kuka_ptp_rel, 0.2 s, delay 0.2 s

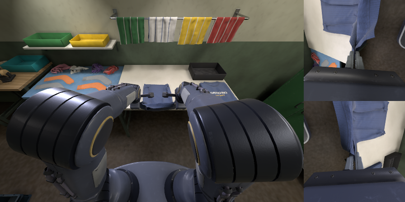R joints -78 38 -80 115 29 31 -106, 473 -152 1080, 47 -1 -88, 88 0 47, 5. L joints -72 37 -61 111 10 27 -81, 486 89 1065, 47 0 -88, -88 0 -47, 4. Torso joints 568. Base. Head 0 49. Camera 50 0 1579, 66 0 -75, 0 -100 0

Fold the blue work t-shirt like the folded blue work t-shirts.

R: PTP_REL {A1 -0.19, A2 0.15, A3 -1.77, A4 -4.48, A5 -1.97, A6 7.02, A7 1.59}
R: GRIP(4.7)
L: PTP_REL {A1 -0.82, A2 -0.39, A3 -1.96, A4 -3.83, A5 0.67, A6 6.62, A7 -1.26}
L: GRIP(4.4)
